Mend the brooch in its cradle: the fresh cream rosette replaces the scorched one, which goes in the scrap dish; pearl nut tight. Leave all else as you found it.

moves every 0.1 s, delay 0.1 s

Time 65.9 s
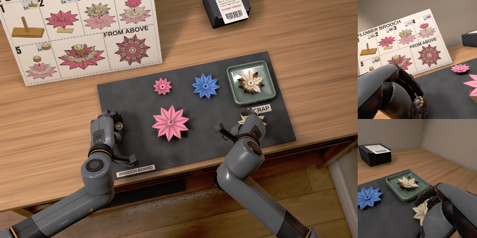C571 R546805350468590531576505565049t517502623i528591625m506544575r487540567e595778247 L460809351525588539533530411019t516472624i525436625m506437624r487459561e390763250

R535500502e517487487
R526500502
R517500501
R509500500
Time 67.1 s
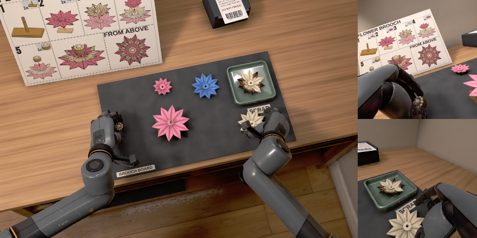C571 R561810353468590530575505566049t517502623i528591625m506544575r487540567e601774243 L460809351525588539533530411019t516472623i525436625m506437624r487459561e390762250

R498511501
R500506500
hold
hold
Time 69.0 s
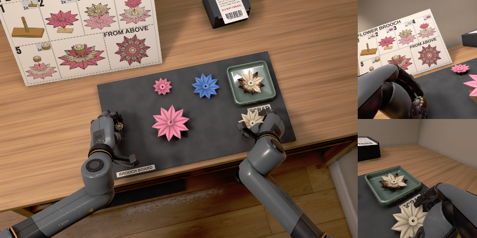C571 R560815354468590530575505565039t516509623i527585625m506544569r487541561e599775243 L460809351525588539533530411019t516472623i525436625m506437624r487459561e390762250

R500482500e507495503
R499472500500499500500e506495505
R494466499e504496508
R480470497e497501512
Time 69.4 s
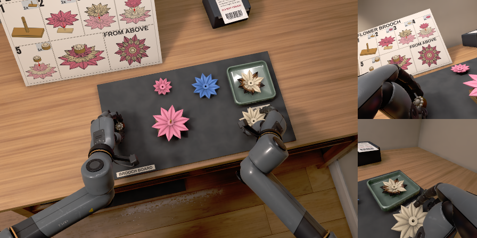C571 R559807354468590531575505566039t516509623i527585625m506544568r487541560e601774244 L460809351525589539533530411019t516472623i525436625m506437624r487459561e390763250

R467478496500499500500e489506517
R458489495e483510518
R453496495500498500500e479512519
R452500495e477511519
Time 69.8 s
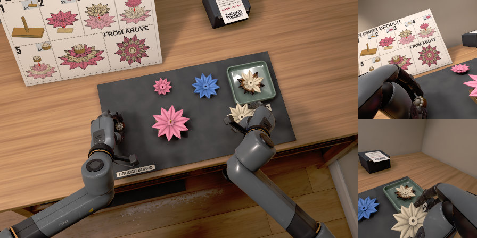C571 R546797353467590530574505567039t516509623i527585625m506544568r487541560e597776251 L460809351525588539533530411019t516472623i525436625m506437624r487459561e390762250

R452500494500498500500e475510519
R452500494e473510518
R452500494500498501500e472509518
R454499494e472507517
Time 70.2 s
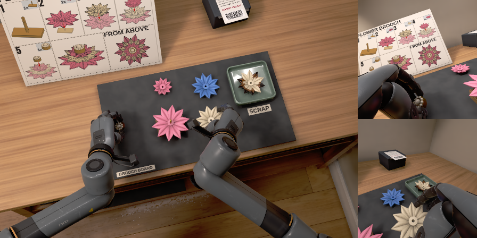C571 R525797350467590529573504568039t516509623i527585625m506544568r487541560e586780260 L460809351525589539533530411019t516472623i525436625m506437624r487459561e390763250

R460499495500498500500e474505514
R471500496e480503510
R481500497e487501507
R491500499
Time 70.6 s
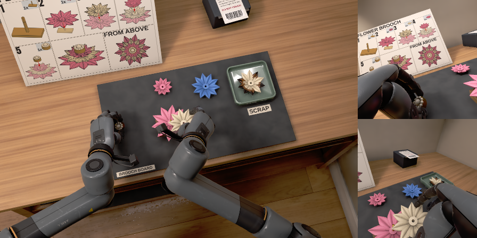C571 R507797349466590529571504570039t516509623i527584625m506544568r487541560e575783266 L459809351525588539533530411019t516472623i525436625m506437624r487459561e390763250

hold
hold
hold
R493502505
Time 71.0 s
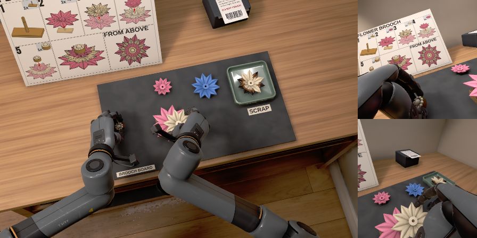C571 R505797348466589529571505570039t516509623i527584625m506544568r487541560e573783267 L460809351525588539533530411019t516472623i525436625m506437624r487459561e390763250

R487504510
R486506511500501500500
R489507509
R495508504
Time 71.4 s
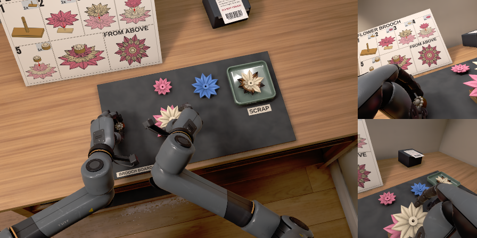C571 R500799352466590529572505570039t516509623i527584625m506544568r487541560e569783270 L459809351525589539533530411019t516472623i525436625m506437624r487459561e390763250

R499508501
R500509499
R500510499t502505500m500501499
R500510500
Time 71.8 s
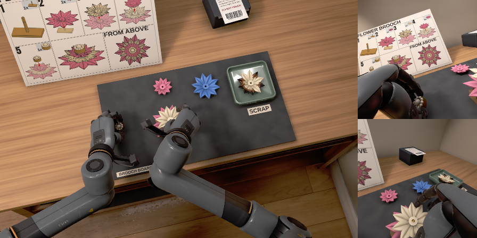C571 R499803353466590529572505570039t516509623i527584625m506544568r487541560e568783270 L460809351525588539533530411019t516472623i525436625m506437624r487459561e390763250

R500509500t501504500i499496500m500500499
R500505500t500501500i500499500m500499500
Rt499499500i500501500m500499501
R500500500t499499500i500501500
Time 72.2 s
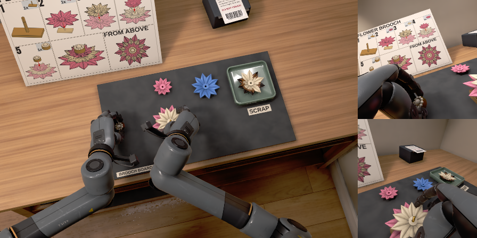C571 R499806353466590529572505570040t517508623i527585625m506544567r487541560e568783269 L460809351525588539533530411019t516472623i525436625m506437624r487459561e390763250

Rt499498500i500502500
Rt500497500i500503500
Rt500496500i500504500
Rm500500502r500500502
R500499500i500501500m500500504r500499504
R500492500m500500505r500499505
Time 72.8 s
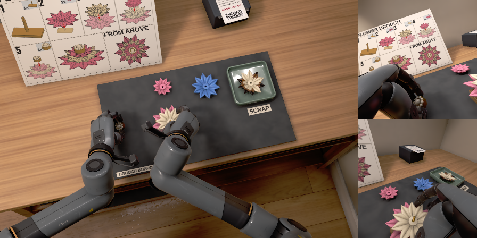C571 R499807353466590529572505570046t516504623i527589625m506543569r487541561e568783269 L460809351525588539533530411019t516472623i525436625m506437624r487459561e390763250

R500483502t501503500i500498500m500500505r500499505e499497508
R500480511500501500500t500508500i499493500e496494514
R499482522501501501500t501501500i500499500e492493517 L500500500
R497496533501502502500t501505500i500496500m500500499r500500499e490493517
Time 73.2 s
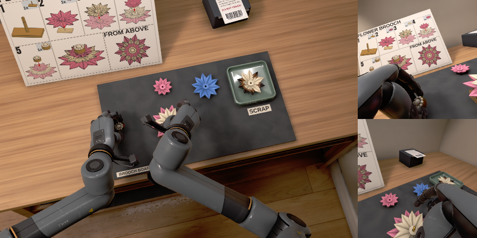C571 R499800356466589529572505569040t517508623i527585625m506543574r487540566e567782272 L460809351525588539533530411019t516472623i525436625m506437624r487459561e390763250

R497509541501503503500t500501500m500501500r500500501e489492517
R498514541502502503500t500503500i500496500e489492516
R498513535502502503500t500503500i500496500r500500501e490493514
R498510526502502503500t500503500i500495500m500500501
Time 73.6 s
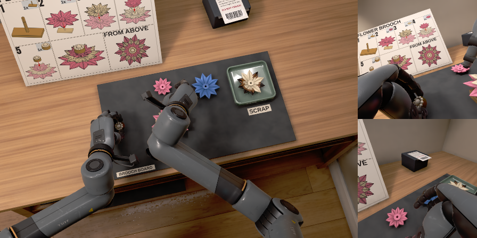C571 R498803373463587532574507567037t517510623i527583625m506544574r487540567e562779280 L460809351525589539533530411019t516472623i525436625m506437624r487459561e390763250

R499506517t500503500
R500503508t500499500i500499500
Rt500503500i500495499m500500499r500500499
Rt500501500i500499500m500499500r500500499
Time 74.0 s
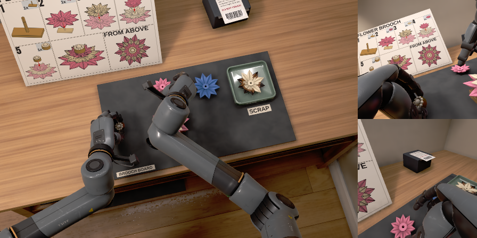C571 R498805380462586534575507566031t517513624i526577625m506544575r487540566e560777283 L460809351525588539533530411019t516472623i525436625m506437624r487459561e390763250

Rt500502500i500497500m500500499
R500501501i500502500m500500501r500500501
R496506504500501500500r500500501
R492511507
R491515508500501500500
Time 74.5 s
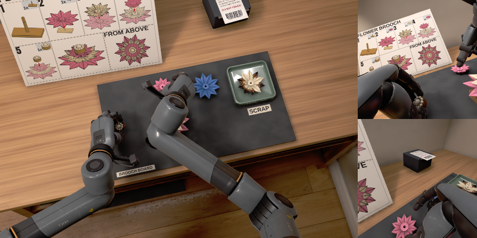C571 R496807381462586534575507565031t517514624i526578625m506544575r487540567e559777284 L460809351525588539533530411019t516472623i525436625m506437624r487459561e390763250

R492517508
R495515505
R499511501
R500506500
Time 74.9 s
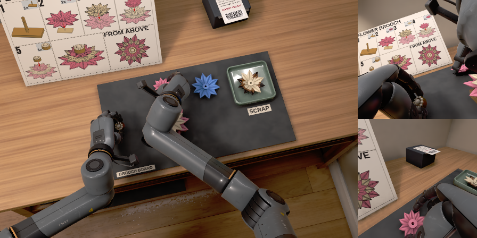C571 R494814384463586534576507565031t517514624i526578625m506544575r487540567e554776285 L459809351525589539533530411019t516472623i525436625m506437624r487459561e390763250

hold
hold
Rt500503500i500498500
R501500499500501500500t500505500i500495500
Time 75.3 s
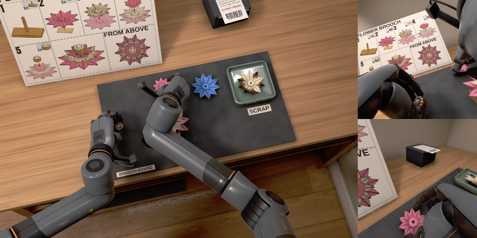C571 R494815384462586534576507565031t517514624i526578625m506544575r487540567e554776285 L460809351525588539533530411019t516472623i525436625m506437624r487459561e390763250

hold
R500500500t499500500i500500501
Rt500504500i500497500m500500498r500500498
Ri500496499m500500497r500500497
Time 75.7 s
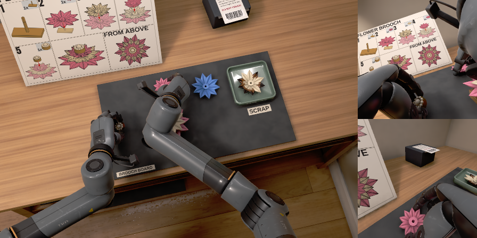C571 R494815384463586535576507564028t517516624i526576625m506544575r487540567e554776285 L460809351525588539533530411019t516472623i525436625m506437624r487459561e390763250

Rt501506500i500494499
Rt501506499m500500497r500500497
Rm500500497r500500497
Rm500500497r500500497
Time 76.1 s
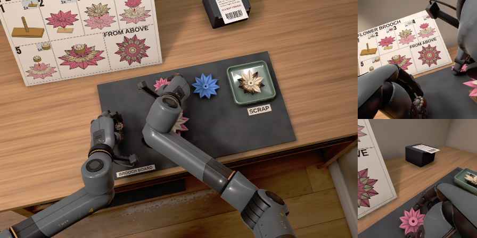C571 R494815384463586535576507564026t517517624i526575625m506544572r487540563e554776285 L460809351525588539533530411019t516472623i525436625m506437624r487459561e390763250

Ri500494499m500500497
R500498500m500500497r500501498
R500489500
R500478499e504496504
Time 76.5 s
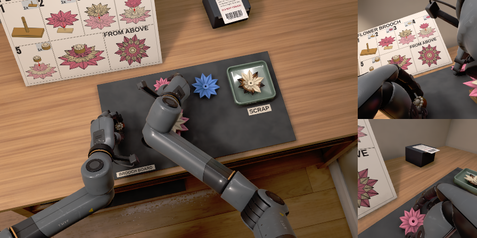C571 R494814384463586534576507564026t517517623i526575625m506544568r487541560e554776285 L460809351525588539533530411019t516472623i525436625m506437624r487459561e390763250

R501467496e506496505
R502462490500502500500e504499502
R505470474500506500500e505506491
R508483458500509500500e507513480
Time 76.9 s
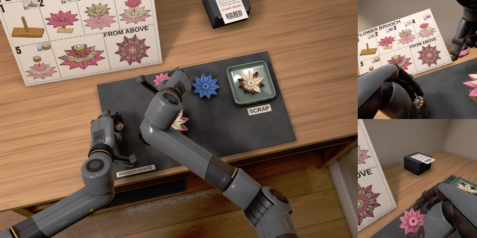C571 R494800380463586536578507562026t517517623i526575625m506544567r487541560e556775286 L460809351525589539533530411019t516472623i525436625m506437624r487459561e390763250

R509493450500510500500e507516475
R508498452500510499500
R506501463500508499500
R504501477500505500500
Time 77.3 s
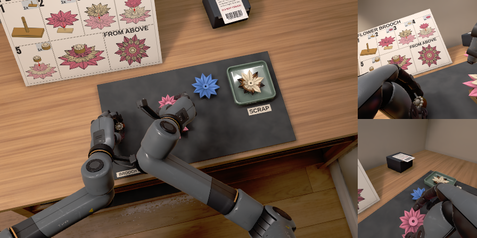C571 R498797360469586541586507551026t517517623i526575625m506544567r487541560e558781276 L460809351525588539533530411019t516472623i525436625m506437624r487459561e390763250

R502501488
R501501496499501500500
hold
hold
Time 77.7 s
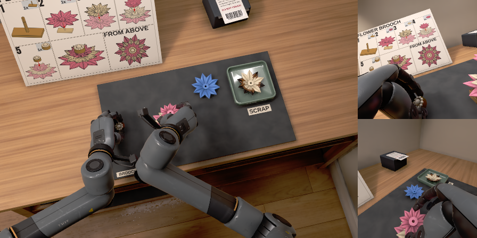C571 R499797356470586542587507548026t517517623i526575625m506544567r487541560e559783272 L460809351525588539533530411019t516472623i525436625m506437624r487459561e390763250

R500503494
R500506490500499500500
R500508492
R500508496
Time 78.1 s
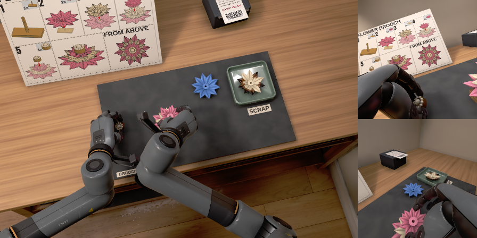C571 R499799353470586541587507549026t517517623i526575625m506544567r487541560e559784270 L460809351525588539533530411019t516472623i525436625m506437624r487459561e390763250

R500508498
R500507500
R500508500
R500507500t501504500i500496500
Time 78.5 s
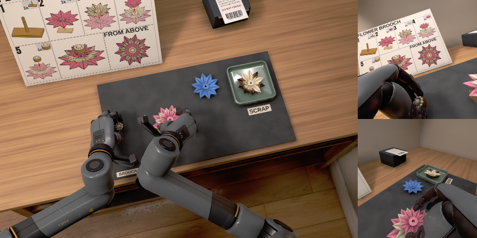C571 R499802353470586541587507549026t517517623i526575625m506544567r487541560e560785269 L460809351525588539533530411019t516472623i525436625m506437624r487459561e390763250

R501504500t500501500i500499500
Rt500499500i500501500
Rt500499500i500501500
Rt499498500i500502500
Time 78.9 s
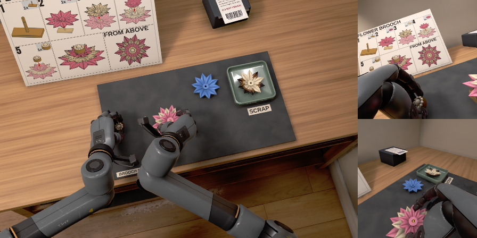C571 R499804353470586542587507549027t517516623i526576625m506544567r487541560e560785268 L460809351525588539533530411019t516472623i525436625m506437624r487459561e390763250

Rt499497500i500503500
Rt499496500i500504500
hold
Rt499496500i500503500
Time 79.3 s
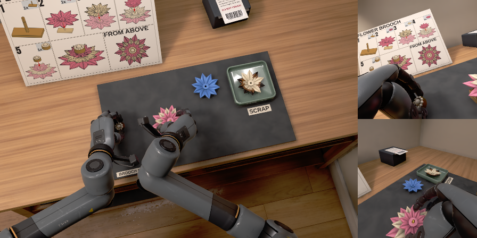C571 R499804353470586541587507549031t517514623i526578625m506544567r487541560e560785268 L460809351525588539533530411019t516472623i525436625m506437624r487459561e390763250

R500501500t500497500i500503500
R500500500
R500492500e501498505
R502482500t500498500i500503500m500500503r500500502
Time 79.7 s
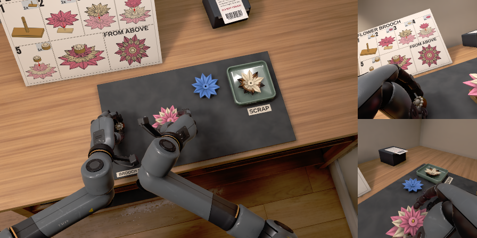C571 R499804353470586541587507549035t517511623i527581625m506544567r487541560e560785268 L460809351525588539533530411019t516472623i525436625m506437624r487459561e390763250

R514478500501499498500t500493500i501507500m500500505r500499504
R527479499501497497500t500487500i501512500m500500506r500499505 L501498500
R538484499501496496500t500487500i501512500r500499504 L506493501
R546489499501495494500m500500503r500500503e538494491 L514486503500499500500
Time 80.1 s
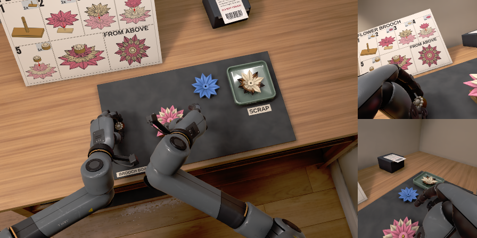C571 R507794352471586541586504551049t517502624i528591625m506544573r487540564e565784269 L460809351525589539534530411019t516472623i525436625m506437624r487459561e390763250

R549491499502494493500e543492488 L524479504497496502500
R548492499502495494500e541490484 L532476505493494503500
R548493499501495494500i500501500e539488482 L534481504491491504500
R548492499501495494500e538486480 L532487503489489506500t502496499m500501499
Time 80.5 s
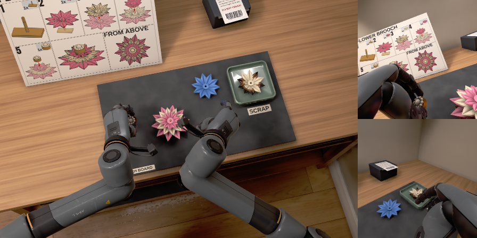C571 R529790352476588541581494558058t516496624i528596625m506544575r487540566e582781263 L471800353520591535539525411019t516472623i525436625m506437624r487459561e396764259

R548492499502495494500e537484478 L531490503488489506500t502495499i500503499m500502499
R547492499502495494500e536481476 L531490503488489506500r500500499
R544493498501495494500e532480476 L531490502488488506500t500495499
R540493498501496495500e527480478 L531490502488488506500
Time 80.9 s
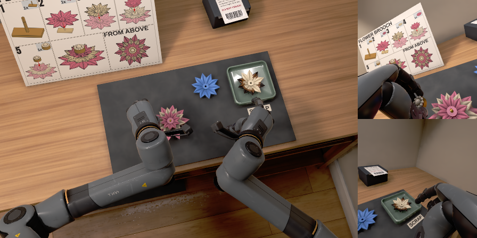C571 R550787351481589541575486564058t516496624i528597625m506544575r487540566e599774253 L484796354507598520553514416019t518472623i525436625m506437624r487459560e414767274

R530495499501497496500 L529492503489489505500
R519497500501498497500 L525495502490491504500e538486522
R509498500 L516504501493494503500e521484517
L507511501497497502500e507488510
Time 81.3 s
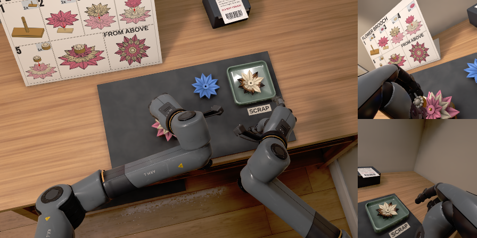C571 R562785350484590542571481568058t516496624i528597625m506544575r487540566e608767245 L496793354498600505565505424019t517472623i525436625m506437624r487459560e435763286

L501508500e501495504
L499502500e499499501
Lt500496500m500501500r500500501
hold
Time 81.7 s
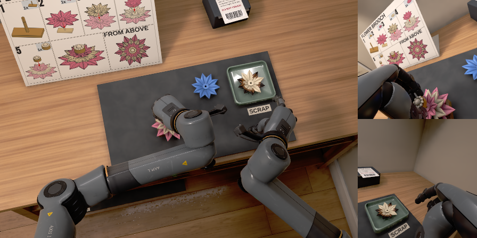C571 R562785350484590542571481568058t516496624i528597625m506544575r487540566e608766245 L496797354497600503566505425019t517472623i525436625m506437624r487459560e437760288

hold
L500504500i500502500
L499508499
R500500500 L499508499
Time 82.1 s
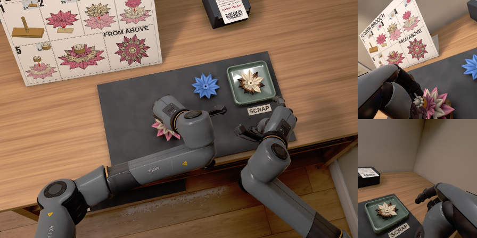C571 R562785350484590542571481567058t516496624i528597625m506544575r487540566e608766245 L497798354497600503566504425019t516472624i525436625m506437624r487459561e437760288

L499505500t500497499
Lt500499500i500501500m500501500
L500501500t500501500i500499500m500499500
Lt500501500i500499500m500498500
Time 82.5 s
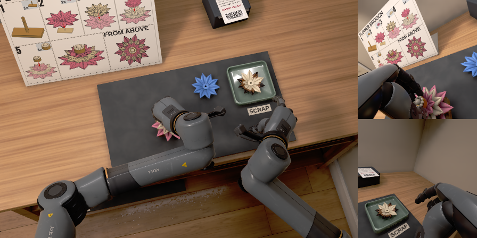C571 R562785350484590542571481567058t516496624i528597625m506544575r487540566e608766245 L496800354497600503566505425020t516472624i525436625m506437624r487459561e436761287

Lt500502500i500498500m500497500
L500498500t500503500i500497500m500497500
L501496500t501496499i500502499m500502500r500501506
Lt501493499i500505499m500502500r500501505
L500499500500499500500t500496499i500503499r500501505
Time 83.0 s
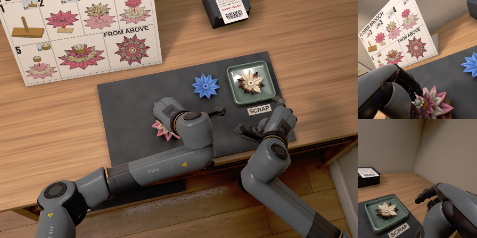C571 R562785350484590542571481567058t516496624i528597625m506544575r487540566e608766245 L496799354497600503566505425024t516474624i525433625m506434624r487459562e437761288

hold
Lt500495499i500502499m500502499r500500499
Lt501495499r500500497
Lm500501499
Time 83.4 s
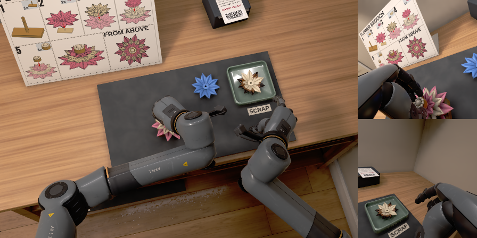C571 R562785350484590542571481567058t516496624i528597625m506544575r487540566e608766245 L497799354497600503566504425019t516471623i525436624m506436624r487460566e437761288

L500500500500503500500t501494499i500503500m500502500r500500497
L500500500500516500500t501491498i500504499m500503499r500500497
L499501500500531500500t501491498i500505499e465494498
L498501499500544499500t501491498i500506499m500504499r500500497
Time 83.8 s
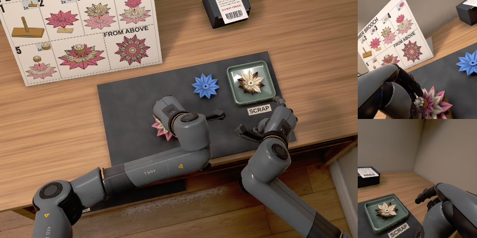C571 R562785350484589542571481567058t516496624i528597625m506544575r487540566e608766245 L497799354497600504553505415017t517469623i525436624m506436624r487460562e434761287

L498501499500551499500m500504499
L499502499500554499500r500499497e451479491
L499502500500554499500i500504499m500503499
L499502500500553499500t500494499i500503499m500501500
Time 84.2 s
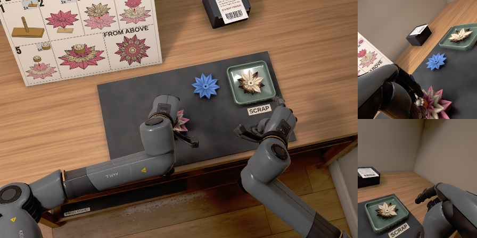C571 R562785350484589542571481567058t516496624i528597625m506544575r487540566e608766245 L497799354500600504478504403016t517469623i525437625m506437624r487459558e413754285

L499502500500552499500t500496499i500502499r500499499
L499502501500547499500t500497499i500501499m500501500r500499501
L499502502500540499500t500498500m500500499r500500502
L498501502500537500500t500497499r500500503
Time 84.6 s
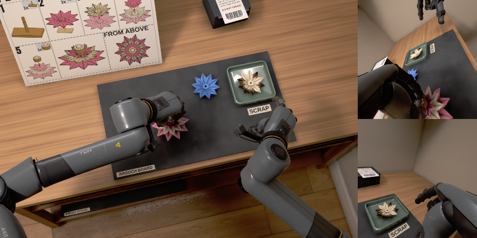C571 R562785350484589542571481567058t516496624i528597625m506544575r487540566e608766245 L496799353503600503418504443017t517471623i525437624m506437624r487458558e403740286

L499501502499538500500t501493498i500503499m500502499
L500501502499538500500t501492498i500505499r500499500
L500500501499540500500t501491498m500503500r500500498e531516512
L501500501499547500500t500491498i500506499r500500498
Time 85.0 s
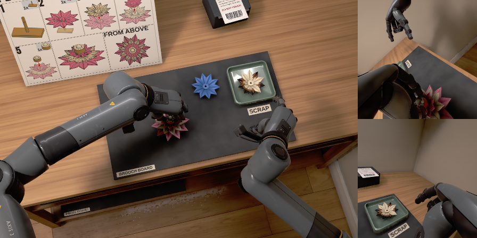C571 R562785350484589542571481567058t516496624i528597625m506544575r487540566e608766245 L496799354503600501400503498017t517470623i525436624m506437624r487458560e409734292

L501501500499551500500t500491498m500503499r500500498
L502501500499546500500t500492498r500499498
L502501499499536500500t500495499i500504499m500502499r500500499
L501501499499519500500t500499500i500501500m500501500r500500501
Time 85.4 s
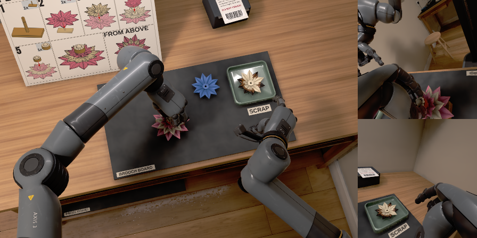C571 R562785350484590542571481567058t516496624i528597625m506544575r487540566e608766245 L496799354504600498422504562016t517469623i525437625m506437624r486457557e430737299

Lt500501500i500499500m500499500
L500500499500501501500t500501500i500498500m500498500
L500500499500496501500t500502500i500498500m500497500
L500500500500481500500t500502500i500497500m500497500e471503495
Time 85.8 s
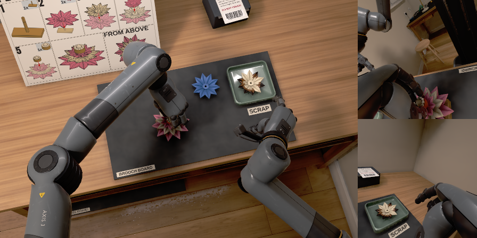C571 R562785350484590542571481567058t516496624i528597625m506544575r487540566e608766245 L496798354503600497428504570019t517471624i525435625m506436624r487458558e438735301

L500501500500466500500t500506500i500495500m500495500r500501502
L499501499500455500500m500495501r500501504
L499500499500449500500r500501505e445501479
L499499499500453499500m500498500r500501505
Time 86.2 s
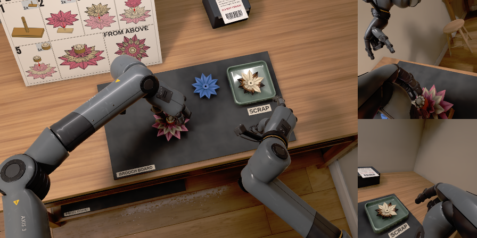C571 R562785350484590542571481568058t516496624i528597625m506544575r487540566e608766245 L496799354503600499402503521030t517476624i526430625m506430625r487459561e420738296

L501499498500458499500r500501504
L502500498500460499500e476508482
L502500499500460499500r500500502
L501500499501459499500e493525484
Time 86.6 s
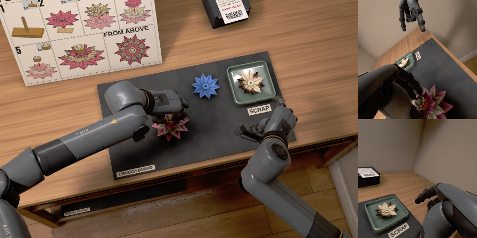C571 R562785350484590542571481567058t516496624i528597625m506544575r487540566e608766245 L496799354503600501410503457031t517477624i526430625m506429624r487460566e405737289

L501500499501456500500
L502500499501451500500
L502499501501448500500
L502499501501446500500
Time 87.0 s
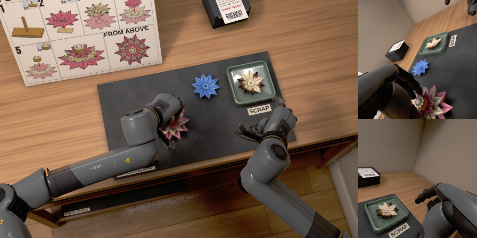C571 R562785350484590542571481567058t516496624i528597625m506544575r487540566e608766245 L496799353502600503458503409031t517477624i526430625m506429624r487460567e406750283

L501500501500445501500e545523507
L500500501500445501500e549512512
L501499501501450502500
L501499501500457502500t500499500i500501500e546504508
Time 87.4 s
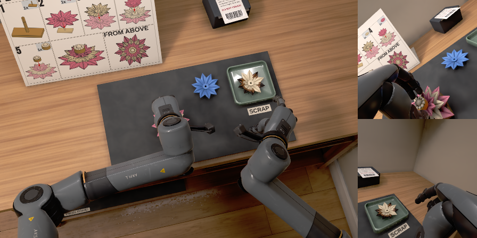C571 R562785350484590542571481567058t516496624i528597625m506544575r487540566e608766245 L496799354500600504538504407031t517477624i526430625m506429624r487460567e424760285

L500499500500472501500t500495500i500505500m500504500
L500499500500489501500
Lt500495500i500505500m500504500
L499500500t500496500i500504500m500504500
